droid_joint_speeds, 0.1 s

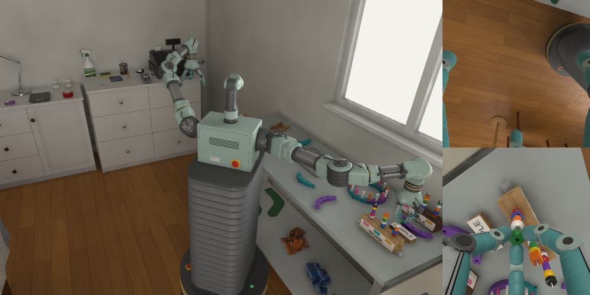R joints 85 130 -76 57 -136 124 -11, -116 -787 160, -1 0 -100, 26 97 -1, 15, tips 0 -15 146, 14 8 146, -14 8 146. L joints 141 42 -128 60 -111 138 -131, 498 414 398, 0 0 -100, 0 -100 0, 142, tips 0 82 147, 71 -41 147, -71 -41 147. Torso joints 318. Base. Camera -1323 -427 1044, 82 29 -49, 34 -94 2

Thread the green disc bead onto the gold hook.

[0.07, 0.00, -0.05, 0.01, -0.01, -0.04, 0.03, 1.00, 0.000, 0.000, 0.000, 0.000, 0.000, 0.000, 0.000, 0.000, 0.000, 0.00, 0.00, 0.00, 0.00, 0.00, 0.00, 0.00, 0.00, 0.000, 0.000, 0.000, 0.000, 0.000, 0.000, 0.000, 0.000, 0.000, 0.000, 0.000, 0.000, 0.00]
